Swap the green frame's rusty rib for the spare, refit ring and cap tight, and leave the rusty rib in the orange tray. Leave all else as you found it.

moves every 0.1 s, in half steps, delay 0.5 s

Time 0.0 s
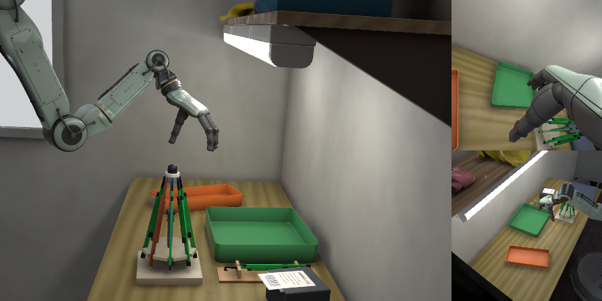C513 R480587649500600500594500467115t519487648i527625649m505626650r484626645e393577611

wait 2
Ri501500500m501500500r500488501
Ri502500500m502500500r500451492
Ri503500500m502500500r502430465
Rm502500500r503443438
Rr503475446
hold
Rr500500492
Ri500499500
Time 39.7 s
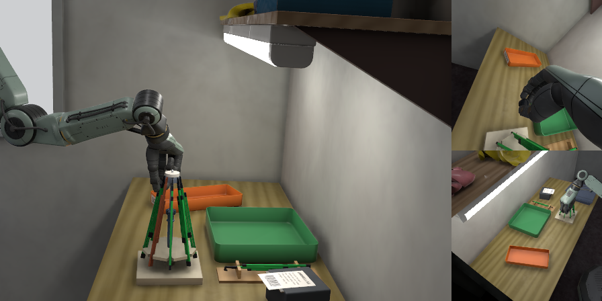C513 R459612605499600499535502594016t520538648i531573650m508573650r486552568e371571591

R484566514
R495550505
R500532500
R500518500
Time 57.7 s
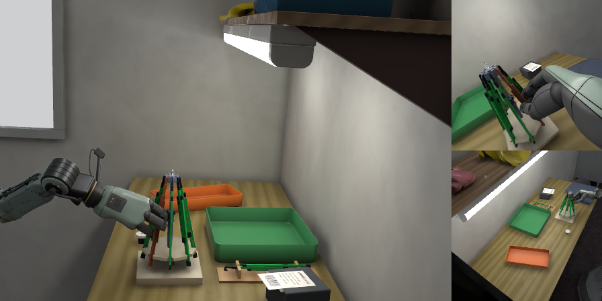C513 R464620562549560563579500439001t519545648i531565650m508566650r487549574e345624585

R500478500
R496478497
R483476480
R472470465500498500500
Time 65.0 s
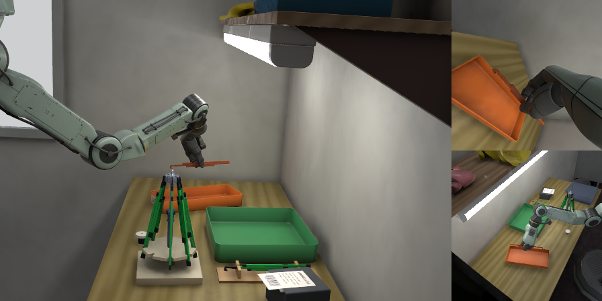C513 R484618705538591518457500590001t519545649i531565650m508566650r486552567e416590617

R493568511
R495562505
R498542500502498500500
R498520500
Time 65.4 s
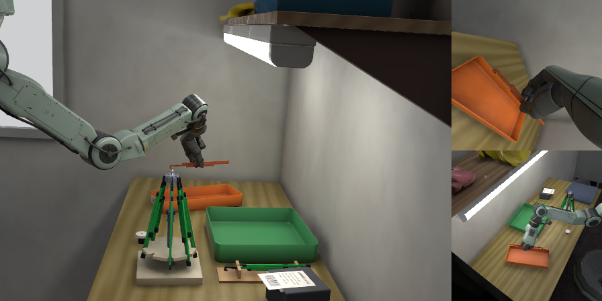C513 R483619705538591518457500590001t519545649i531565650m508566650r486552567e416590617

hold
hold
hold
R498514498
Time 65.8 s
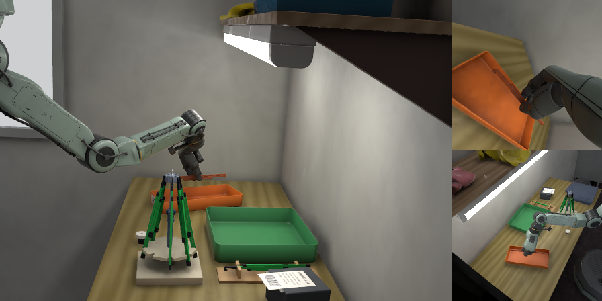C513 R482632708538591518456501590001t519545649i531565650m508566650r486552567e413593617

R498532496500502500500
R496546497
R496552499
R498546500
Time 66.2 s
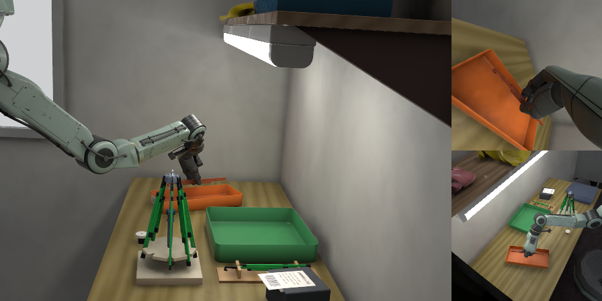C513 R482635708538591519455500589001t519545649i531565650m508566650r486552567e413593617

R500536500
R500526498
R500518498
R500510500
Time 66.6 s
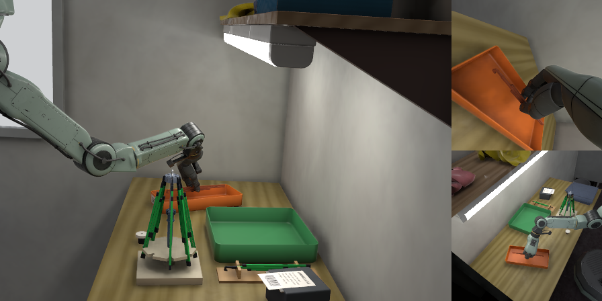C513 R481643707538591519456500590001t519545649i531565650m508566650r486552567e412595616

R500502500
hold
hold
Rt501505498i499498499m500497499
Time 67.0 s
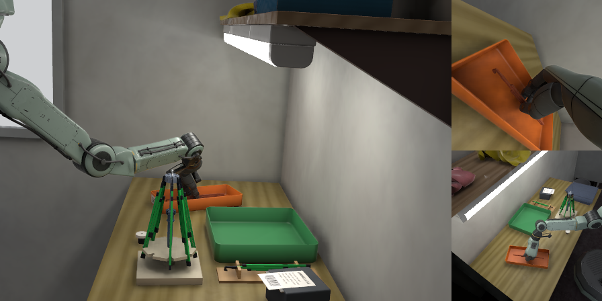C513 R481650707538591519456500590001t519545649i531565650m508566650r486552567e412595615

R500500500500502500500t499500500i500499500m500499500
Rt500499500i500501500m500501500
R500498500500498500500
R500500500500498500500t500499500i500502500m500501500
R500500500500502500500m500501500
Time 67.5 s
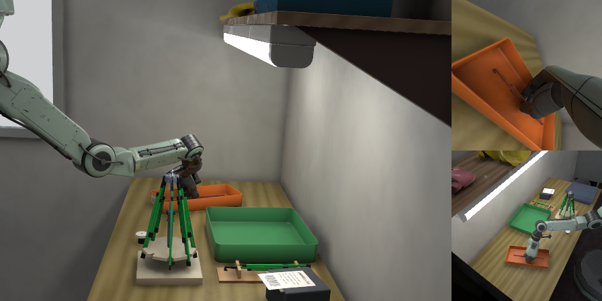C513 R481651707538591519456500590001t519545649i531565650m508566650r486552567e412595615

Rt500495500i500505500m500505500r500500501
R500496498500498500500t500492500i500510500m500509500r500498505
R500480498t500492500i500510500m500509500r500497508
R500460500t500496500r500497508
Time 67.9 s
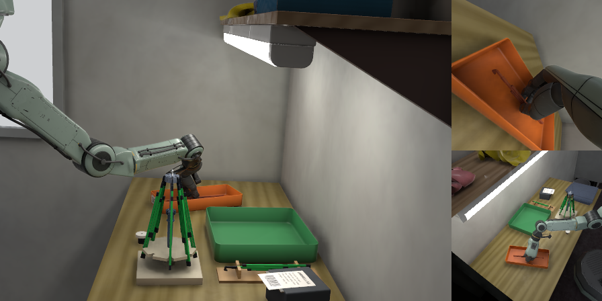C513 R481651707538591519456500590005t519543649i531566650m509567650r486552567e412595615

R500436498r500499506
R499420494500500498500r500500504
R497420474500502496500
R492428455499504494500
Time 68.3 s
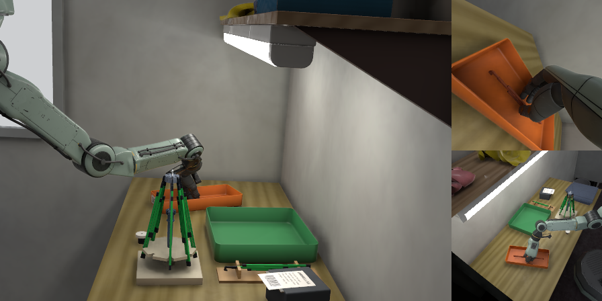C513 R481650707538591519456500590018t519537649i531573650m509574650r487550571e412595615

R492436438501506492500r500500501
R491438427501506492500
R494442416501506492500
R498448405501506492500
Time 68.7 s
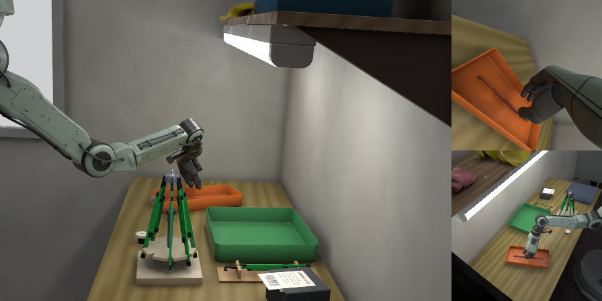C513 R481635706539590519456500590024t519534649i531578650m509578650r487548579e412595615

R502454399499508494500
R505458397500508496500
R507464394500508496500
R511468392500508498500
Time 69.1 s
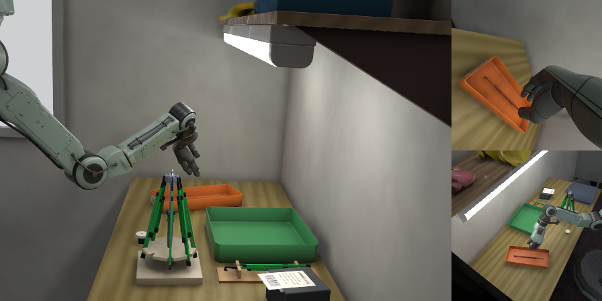C513 R479621691545587518460502591024t519534649i531578650m509578650r487548580e408602608

R513470390500508498500
R517474389500510498500
R519478391500510498500
R521480391500508500500
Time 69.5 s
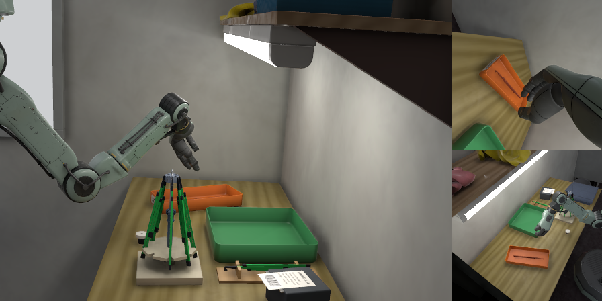C513 R480610669551584517465503594024t519534649i531578650m509578650r487548580e406608598

R525486388500508500500
R527490388500508500500
R529492390500508502500
R535496393500508502500
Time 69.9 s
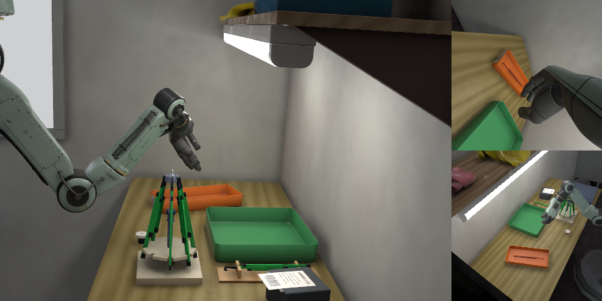C513 R483604644554583514471502596024t519534649i531578650m509578650r487548580e406611588

R539502394500510502500
R542506396500510502500
R546512398500508504500
R552520401500506504500
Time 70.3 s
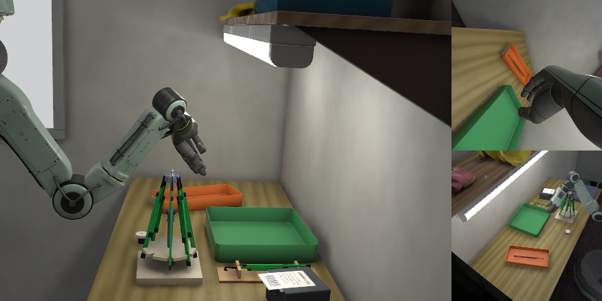C513 R488601620555583512477501597024t519534649i531578650m509578650r487548580e409612577

R559528408499506504500
R567538419499508506500
R572546433499508506500
R573554451499504506500
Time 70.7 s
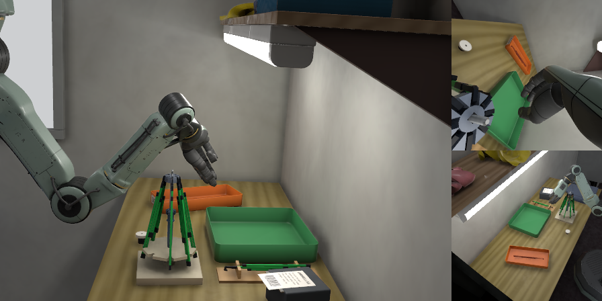C513 R496601596554584509483500599024t519534649i531578650m509578650r487548580e412610566

R571558467499502506500
R565558484499502506500
R560556495497502504500
R555556503497502504500
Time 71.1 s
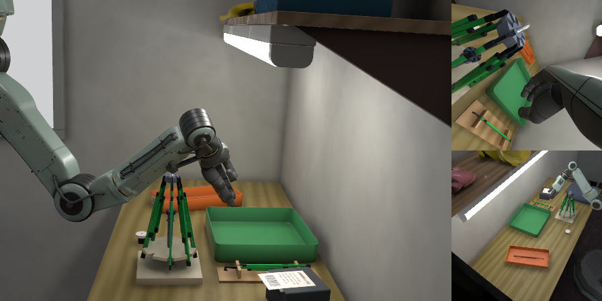C513 R510609577550586507488499599024t519534649i531578650m509578650r487548580e418605556

R547560508499500504500
R542562511498500502500
R527554509
R511544507500500500500
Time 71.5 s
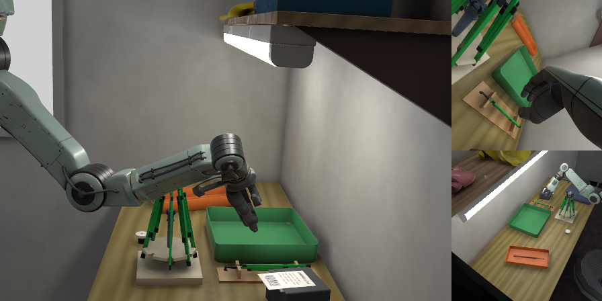C513 R525622570545589507489498599024t519534649i531578650m509578650r487548580e426597552

R502526504
hold
R500500502
hold
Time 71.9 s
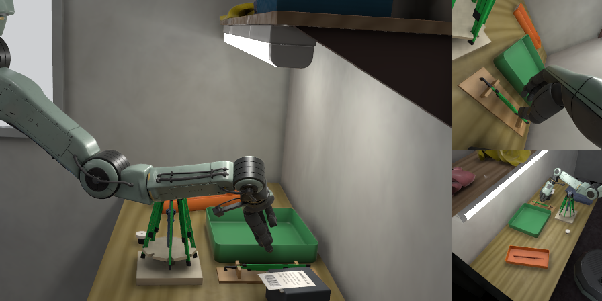C513 R535635571542591506489499599024t519534649i531578650m509578650r487548580e434589552

R500502502
R500510500
R500522500
R500530502
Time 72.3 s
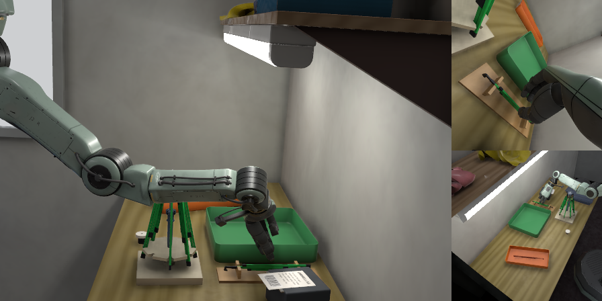C513 R535640571542591506489499599024t519534649i531578650m509578650r487548580e435587553

R500536502498500500500t500502500i500498500m500497500
R500534502t500505500i500494500m500494500
R500528500t500505500
R498516500t500503499i499498499m500498499
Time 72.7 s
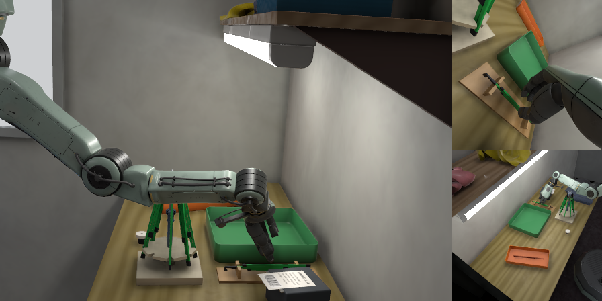C513 R536641571542591506489499599024t519534649i531578650m509578650r487548580e435587553

Rt501506499i499497499m499496499r500500498
Rt500501500i500499500m499500500r500501500
Rt500499500i500500501m500499500r500500501
Rt500501500i500498500m500497500r500500501
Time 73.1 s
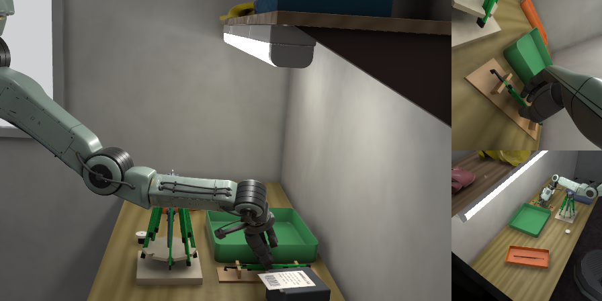C513 R536649572542591505489499599017t519537649i531574650m509574650r487548580e435587553

Rt500503500i500495500m500495500
Ri500494500m500495500
Rt500503501i500495500m500495500
Rt500503501i500494500m500495500
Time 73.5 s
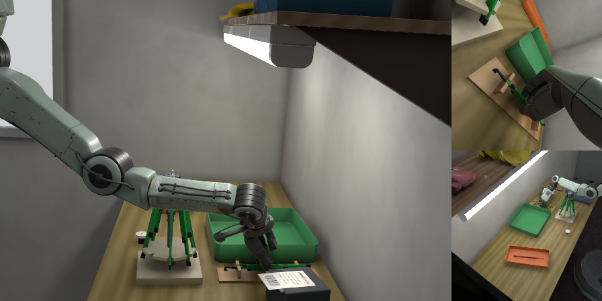C513 R535650572542591505489500599011t520541648i530571650m508571650r487549579e435587553

Rt500502499i500499499m500499499r500500499
Rt501507497i499498498m500498498r500500497
Rt501511496i499497498m500497497r500500496
Rt501509497
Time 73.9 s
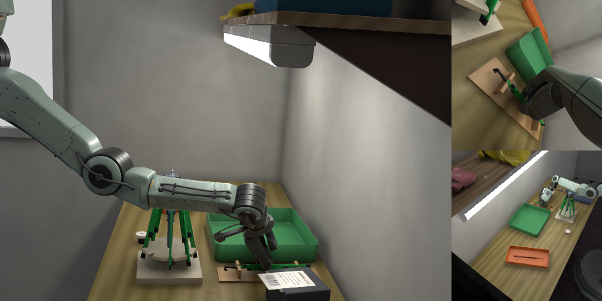C513 R535650572542591505489500599004t520543648i531567650m508566650r487549580e435587553

Rt501509497i499495498m499495498r500500497
Rr500500497
Rr500500497
R500498500i499496499r500501497
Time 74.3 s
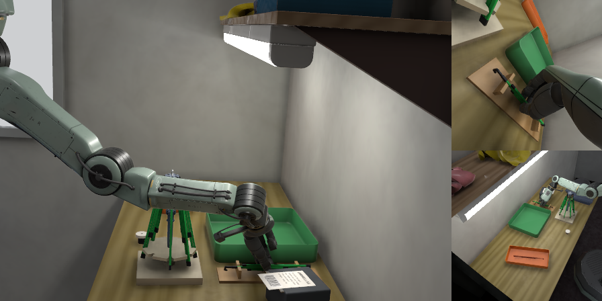C513 R535650572542591505489500599002t520544648i530565650m508565650r487549578e435587553

R500486500r500501497
R500474500
R500462500r500501497
R500454500
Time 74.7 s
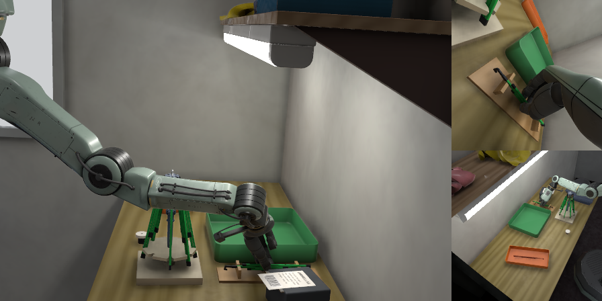C513 R535650572542591505489500599001t520544648i530565649m508565650r487549574e435587553

R500440498507508507500
R500426496516520516500i499495498m500496498r500501499
R501426494525530523500
R501434494530536531500
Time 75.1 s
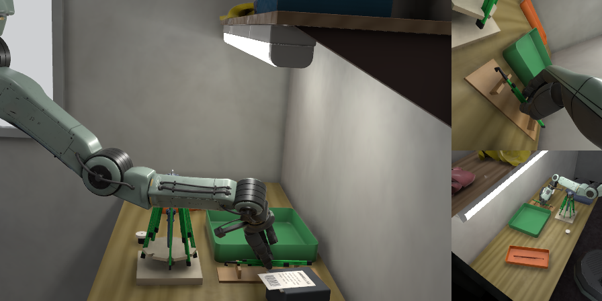C513 R535646572542591505489500599001t520545648i530565650m508565650r487550570e435587553

R501442494532540534500
R501446494532542534500
R503452496532542532500
R506456497532542532500
